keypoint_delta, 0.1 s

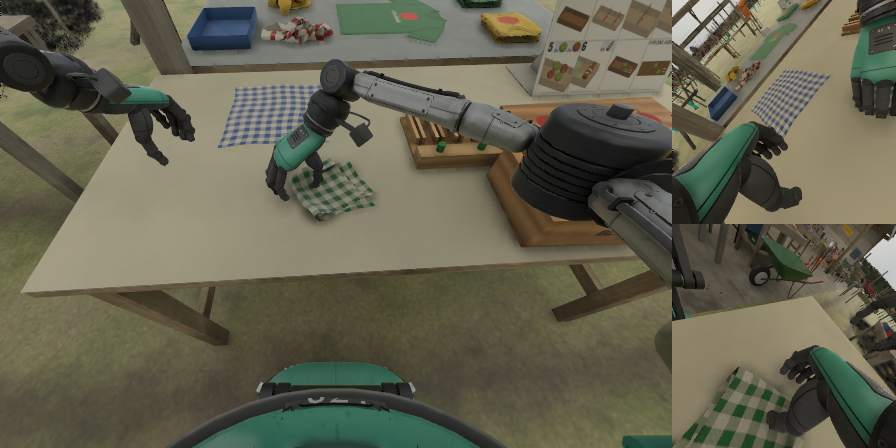R -76 417 368, 0 100 1, -90 0 -43, 55, tips 15 12 124, 21 82 125, 4 82 125, -13 83 122, -28 84 110. L -304 324 392, 0 100 -1, -31 -1 -95, 56, tips 15 -11 125, 21 -83 126, 4 -82 126, -12 -83 122, -28 -85 109. Base. Head 0 49. Camera 453, 0 83 55, 100 0 0

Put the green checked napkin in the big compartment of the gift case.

R500507500501500500501501500t500500500i500501500r500500500l500500500 L500500500499500496501500504t500500500i500500500m500500500r500499500l501500500 B500500500
